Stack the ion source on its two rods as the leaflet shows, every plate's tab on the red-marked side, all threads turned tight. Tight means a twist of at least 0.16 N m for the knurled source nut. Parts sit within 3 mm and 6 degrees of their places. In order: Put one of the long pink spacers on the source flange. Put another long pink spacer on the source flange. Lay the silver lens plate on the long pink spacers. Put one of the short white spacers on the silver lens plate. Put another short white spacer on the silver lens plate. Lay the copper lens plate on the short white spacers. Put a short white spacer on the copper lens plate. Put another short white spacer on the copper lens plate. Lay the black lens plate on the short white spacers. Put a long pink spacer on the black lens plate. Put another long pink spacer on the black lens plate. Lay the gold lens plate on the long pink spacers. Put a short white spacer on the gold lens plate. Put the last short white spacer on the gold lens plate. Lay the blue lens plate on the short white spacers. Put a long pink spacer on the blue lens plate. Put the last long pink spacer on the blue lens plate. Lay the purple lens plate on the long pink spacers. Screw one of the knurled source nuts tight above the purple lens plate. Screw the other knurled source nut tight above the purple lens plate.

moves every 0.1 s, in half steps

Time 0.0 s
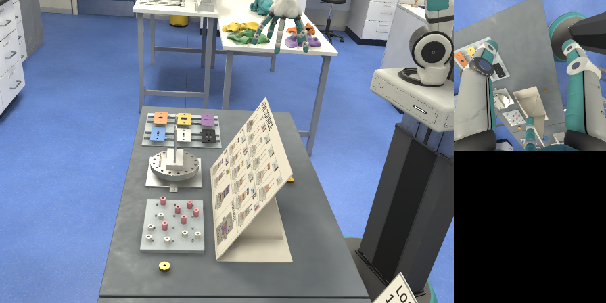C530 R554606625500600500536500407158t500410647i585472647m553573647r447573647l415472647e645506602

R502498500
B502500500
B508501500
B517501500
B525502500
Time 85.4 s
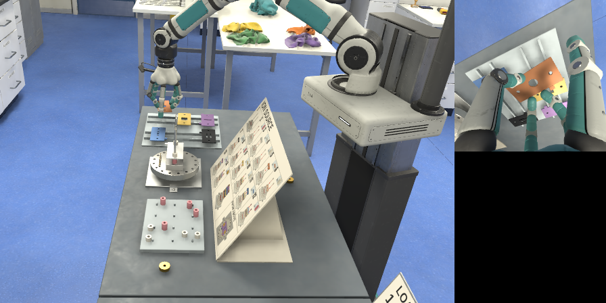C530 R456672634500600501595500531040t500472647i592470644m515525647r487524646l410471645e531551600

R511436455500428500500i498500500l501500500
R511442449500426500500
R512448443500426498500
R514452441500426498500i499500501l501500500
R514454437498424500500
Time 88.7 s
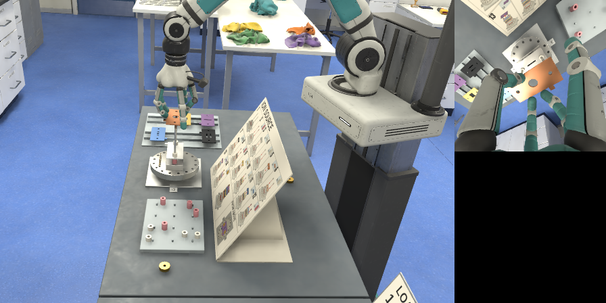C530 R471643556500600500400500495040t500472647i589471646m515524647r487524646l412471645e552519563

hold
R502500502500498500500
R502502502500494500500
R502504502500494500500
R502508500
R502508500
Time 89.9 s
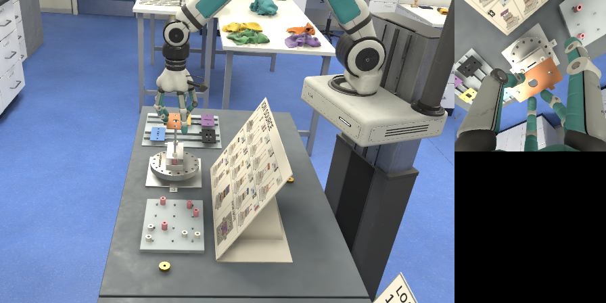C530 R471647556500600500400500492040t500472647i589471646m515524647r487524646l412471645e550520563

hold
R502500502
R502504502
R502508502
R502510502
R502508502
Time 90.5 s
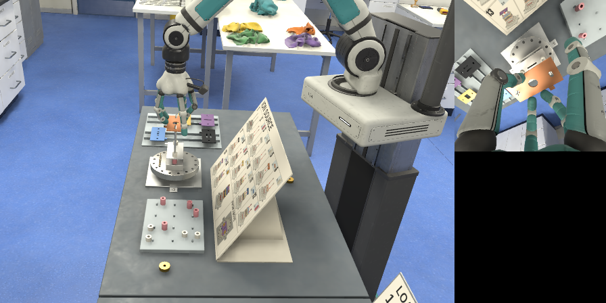C530 R471649556500600500400500492040t500472647i589471646m515524646r488524646l412471645e549521563

R500502500
R502500500
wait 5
R502502502
R500502500
hold
R500504500
R502504500
R506504502
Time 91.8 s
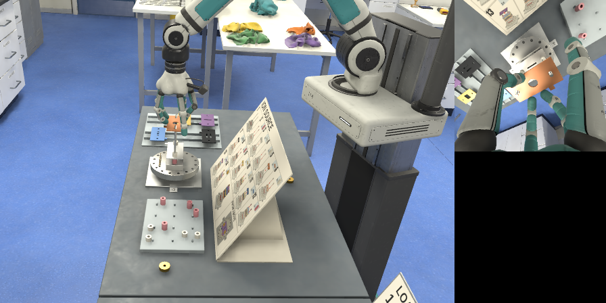C530 R471649556500600500400500492040t500472647i589471646m515524646r487523646l412471645e549521562

R508504502
hold
hold
R502498500
R500500500
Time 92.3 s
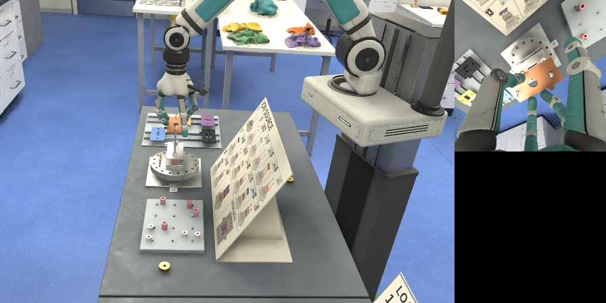C530 R471650556500600500400500492040t500472647i589471646m515524647r488524646l412471645e549521563

R500504500
R500504502
hold
hold
hold
R502514500
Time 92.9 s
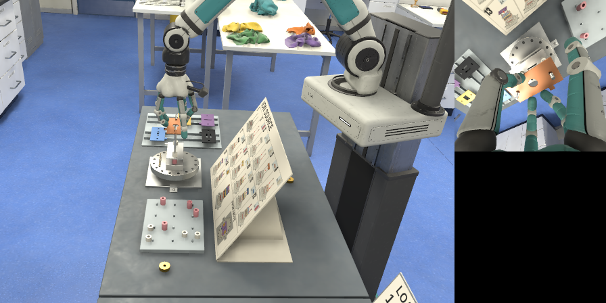C530 R471651556500600500400500492040t500472647i589471646m515524647r488524646l412471645e548522562

R502532500
R502542500
R502542502
R502544502
R502544502
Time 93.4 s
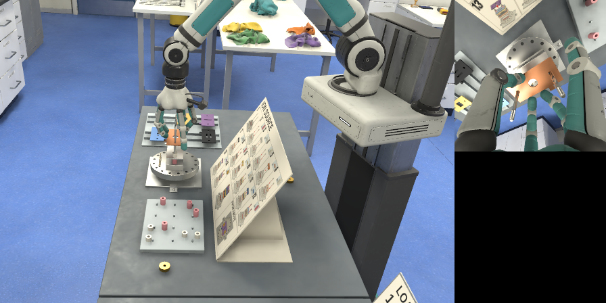C530 R471662556500600500400500492040t500472647i589471646m515524647r488524646l412471645e542527562

R502540500
R502534500i500500499r505487494l499500500
R502518500t500512494i506498496m496491496r502491496l493498497
R502504502t500500498i513496492m502499499r496500499l484495491
Rt500492499i518494489m506505500r492506500l486496492
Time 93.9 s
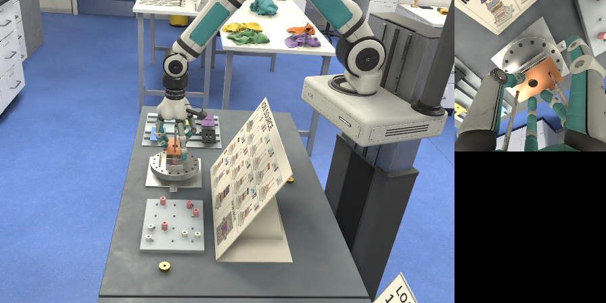C530 R471669556500600500400500492040t500472646i594469642m515524646r488524646l405469643e539530562

Rt500491500i515495490m507506500r491507500l487496491
Rt500490501i511497492m507506501r492506501l489497491
Rt500493501i508498493m503503500l491497492
Rt500498500r498501500
Rt500501500
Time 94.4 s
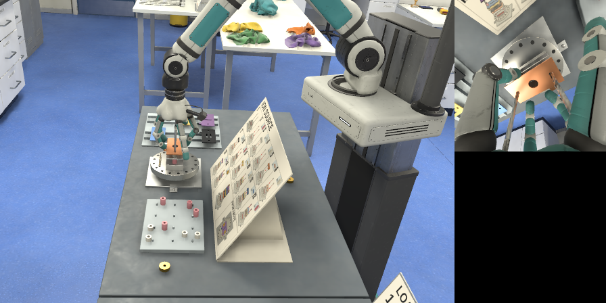C530 R471669556500600500400500492060t500461646i611464630m522530646r478530646l388464630e539530562

hold
Rt500502500
hold
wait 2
R502478500t500503500m498498500r502498500
R502454500t500506500m496495500r504495500
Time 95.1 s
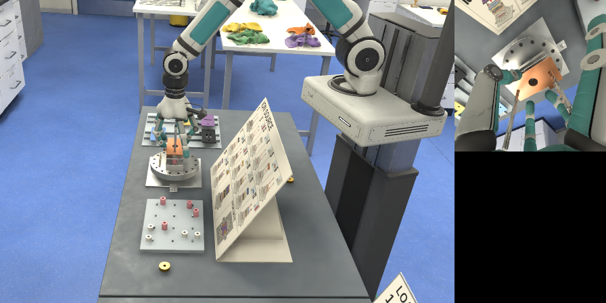C530 R471666556500600500400500492056t500465646i613464629m521529646r479529646l387464629e540529562

R502428502t500509500m494492500r506493500
R504410502t500510500m493491500r506491500
R502402500t500511500m493491500r507491500
R500406496t500503500m499498500r501498500
R499428478500504498500t500505498i499500501m498496498r503497498l502500502
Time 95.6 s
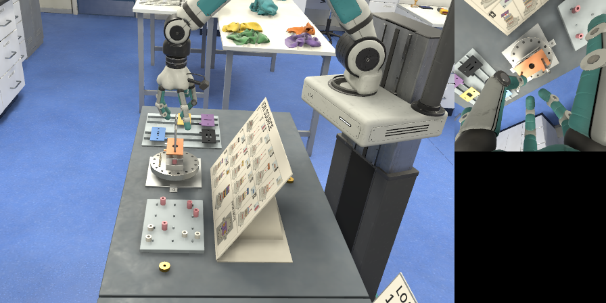C530 R471643556499600500400499492032t500477646i613464629m514520646r486520646l387464629e551519563

R497456458500510498500t500501500i500500501m499499500r500499500l499500500
R494486432500516500500t500504501m498497501r502497501
R493510411500522500500t500502501m498498501
R494528401498526500500m498497500r502497500
R492536401498526500500t500506497i498500502m496495497r504495497l501500500
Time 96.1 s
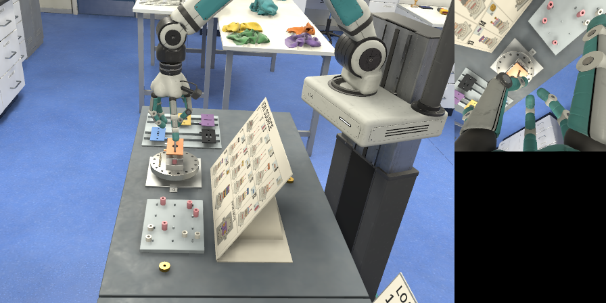C530 R469644534500600500401500511025t500480646i613464629m512516647r488517647l388464630e550521555

R494542405500526500500t500501500i500500499m499499500r501498500l499499498
R493546409500526502500t500499500l498499498
R493550411498526502500
R495552412498526502500t500498501i504499497
R493554411498526500500i504499496
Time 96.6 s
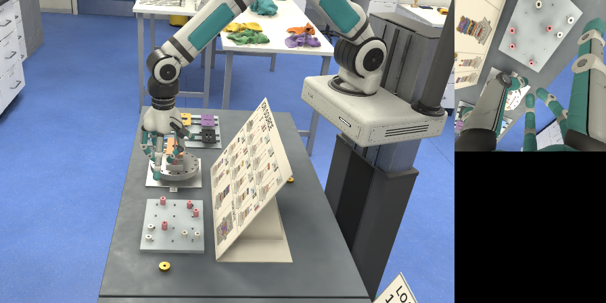C530 R467656511500600501405500532023t500480646i610464632m511516647r488516647l388464630e542531542

R493554413498526500500l499500499
R493556415498524502500i501500499
R495558418498524502500
R495558424498522502500
R496556434500516500500
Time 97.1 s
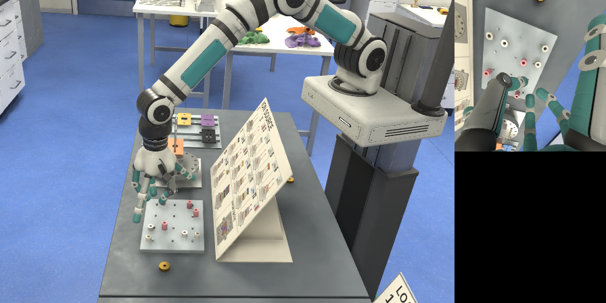C530 R465673486500600500416500554023t500480647i613464629m511516647r488516647l389464631e536547529

R497546456500508500500l498499498
R499534478498504502500
R500518494
R502508502l500500499
hold
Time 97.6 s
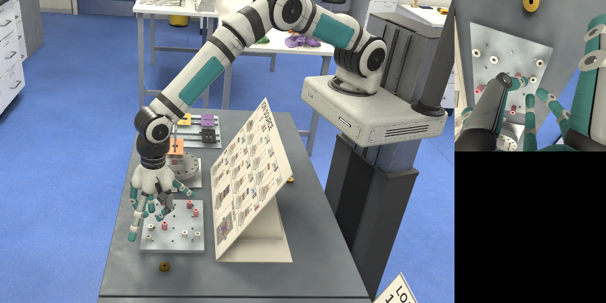C530 R465680481500600500418500557023t500480647i613464629m511516647r488516647l388464630e534555524

hold
Rl497499497
Rl496499496
Rl496499496
Rl496499496
R498502502
R494512500500502500500l496499496
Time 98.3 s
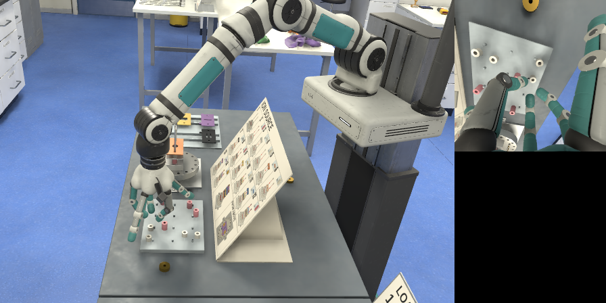C530 R465681481500600500418500557023t500480647i613464629m511516647r488516647l390464631e534555524

R492524500
R494532502500504500500l496499496
R498534502
R500526502500502500500
R502516502
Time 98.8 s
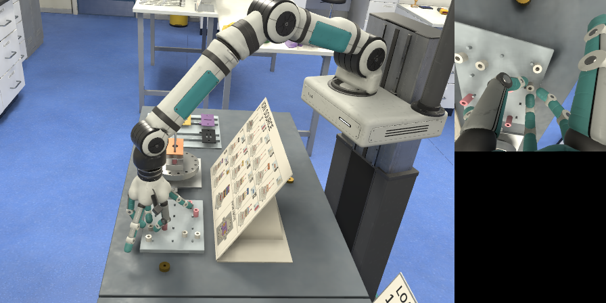C530 R463689481500600501419500559023t500480647i613464629m511516647r488516647l389464631e531562523

hold
hold
R500496502
hold
Rt500504500m498497500r503497500l499499498
Rt500505500m497496500r504496500
